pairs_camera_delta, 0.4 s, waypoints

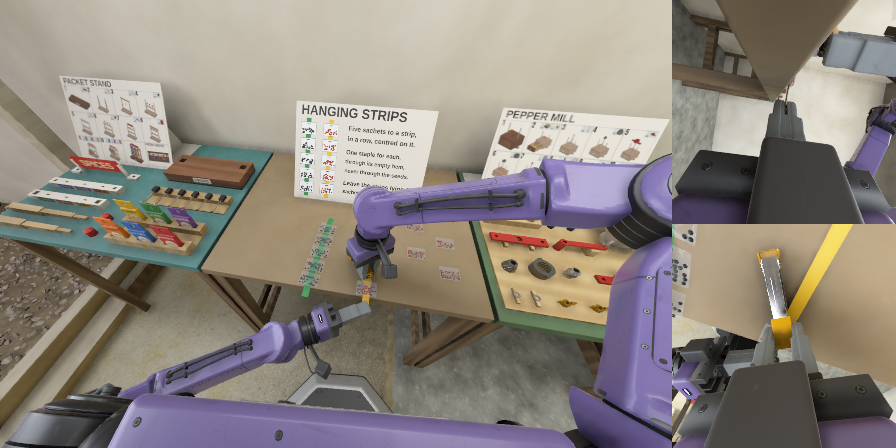R 78 116 559, 3 69 72, 90 -33 28, 20. L 68 204 539, 94 -27 22, 0 -65 -76, 2. Base. Camera 1306, 0 -64 -76

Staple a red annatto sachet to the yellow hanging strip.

R: position x=-1 y=+6 z=-5 rotation rx=-0.1 ry=-0.1 rz=+0.0 grip=-20 | L: position x=+0 y=+0 z=+0 rotation rx=+0.0 ry=-0.1 rz=+0.0 grip=-2 | base forward=+0 left=+0 turn_left=+0.0
